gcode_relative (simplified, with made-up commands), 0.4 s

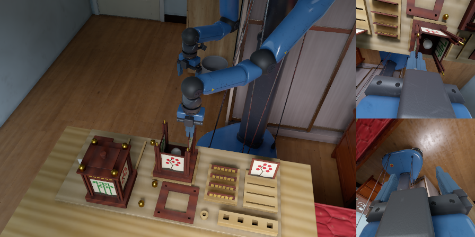R 310 -225 983, 1 0 -100, 0 -100 0, 94. L 634 23 1038, 1 1 -100, 43 -90 0, 4. Base. Camera 1278 475 1940, -54 -43 -72, -62 78 0

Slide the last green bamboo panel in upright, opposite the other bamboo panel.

T2 G91 G1 X-0.1 Y0.0 Z-67.5 A0.0 B0.0 C0.0 S0.0
